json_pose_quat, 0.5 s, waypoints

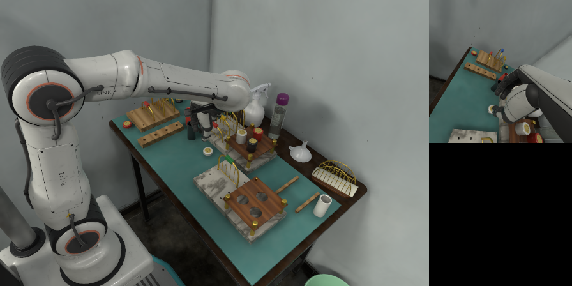R 523 95 163, 2 5 -100, 33 94 5, 29, tips 21 41 177, 34 92 178, 9 92 178, -14 57 94, -30 56 85. Base. Camera 44 -465 808, 51 52 -69, 75 -66 5
{"arm": {"position": [0.523, 0.095, 0.163], "rotation": [0.003, 0.167, 0.986, 0.027], "gripper": 0.029, "thumb": [0.021, 0.041, 0.177], "index": [0.034, 0.092, 0.178], "middle": [0.009, 0.092, 0.178], "ring": [-0.014, 0.057, 0.094], "little": [-0.030, 0.056, 0.085]}, "base": [0.000, 0.000, 0.000]}

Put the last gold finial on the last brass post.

{"arm": {"position": [0.579, 0.277, 0.161], "rotation": [0.002, 0.060, 0.998, 0.031], "thumb": [0.021, 0.042, 0.177], "ring": [-0.014, 0.058, 0.093], "little": [-0.030, 0.055, 0.084]}}
